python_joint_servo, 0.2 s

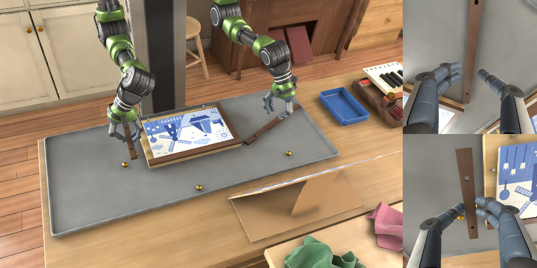R joints -2 2 101 -37 -102 -93, 470 -261 833, 0 6 -100, 4 100 6, 16, tips 0 -16 144, 12 17 147, -12 17 146. L joints 5 -1 103 -12 -66 -161, 515 279 832, -3 -1 -100, 92 38 -3, 30, tips 0 24 145, 12 -23 146, -12 -23 147. Torso joints 657. Base. Camera 1275 -333 1704, -63 26 -73, 35 94 4
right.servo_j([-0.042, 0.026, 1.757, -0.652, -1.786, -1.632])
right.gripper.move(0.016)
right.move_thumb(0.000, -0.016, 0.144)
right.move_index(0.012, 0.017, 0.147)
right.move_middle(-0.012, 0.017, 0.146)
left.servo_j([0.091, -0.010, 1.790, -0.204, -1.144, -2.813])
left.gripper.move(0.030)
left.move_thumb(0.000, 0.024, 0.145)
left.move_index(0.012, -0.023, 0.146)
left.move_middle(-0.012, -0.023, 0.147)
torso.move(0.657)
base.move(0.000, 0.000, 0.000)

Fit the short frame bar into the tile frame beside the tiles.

right.servo_j([-0.105, 0.016, 1.778, -0.642, -1.819, -1.608])
right.gripper.move(0.001)
right.move_thumb(0.000, 0.002, 0.137)
right.move_index(0.012, 0.002, 0.141)
right.move_middle(-0.012, 0.003, 0.141)
left.move_thumb(0.000, 0.023, 0.146)
left.move_index(0.012, -0.022, 0.147)
